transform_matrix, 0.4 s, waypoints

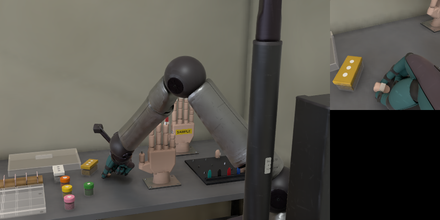R 620 255 15, 44 37 -82, 64 -77 0, 4, tips 16 33 125, 16 60 126, 6 44 71, -10 40 62, -21 40 56. Camera -708 657 616, 88 -40 -27, -42 -91 1
matrix: 0.633 0.637 0.440 0.620 0.520 -0.771 0.368 0.255 0.574 -0.004 -0.819 0.015; gripper: 0.004; thumb: 0.016 0.033 0.125; index: 0.016 0.060 0.126; middle: 0.006 0.044 0.071; ring: -0.010 0.040 0.062; little: -0.021 0.040 0.056

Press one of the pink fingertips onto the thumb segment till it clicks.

matrix: 0.564 0.741 0.365 0.602 0.715 -0.659 0.234 0.254 0.414 0.129 -0.901 0.033; gripper: 0.000; thumb: 0.015 0.038 0.124; index: 0.017 0.053 0.125; middle: 0.006 0.044 0.067; ring: -0.010 0.041 0.059; little: -0.021 0.040 0.054
